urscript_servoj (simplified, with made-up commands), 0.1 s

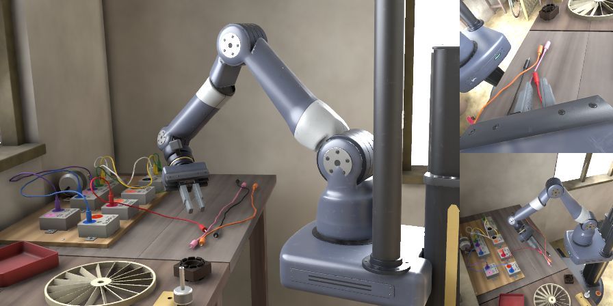R joints 7 52 79 27 95 26, 425 59 48, -60 52 -61, 66 75 -1, 18. Torso joints 428. Base. Camera -314 1203 458, 48 -86 -20, -88 -48 -4
servoj([0.1146, 0.9091, 1.3871, 0.4673, 1.6538, 0.4485])
rq_move(214)
set_torso([0.428])
set_base([0.000, 0.000, 0.0000])

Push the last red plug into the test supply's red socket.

servoj([0.0996, 0.8993, 1.4553, 0.4832, 1.5872, 0.4333])
set_base([0.000, 0.000, 0.0002])
